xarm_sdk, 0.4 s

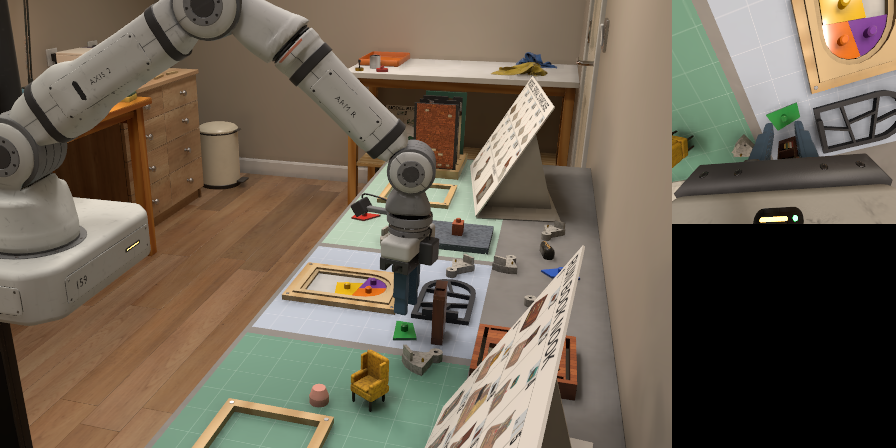R 678 82 57, -1 0 -100, 22 98 0, 30. Base. Camera 848 -931 580, -25 90 -36, 96 27 0
arm.set_servo_cartesian([677.6, 81.9, 57.1, -179.7, -0.3, 167.5])
arm.set_gripper_position(228)
base.move(0.0, 0.0, 0.0)

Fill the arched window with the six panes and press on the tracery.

arm.set_servo_cartesian([678.5, 82.1, 53.4, -179.7, -0.3, 167.4])
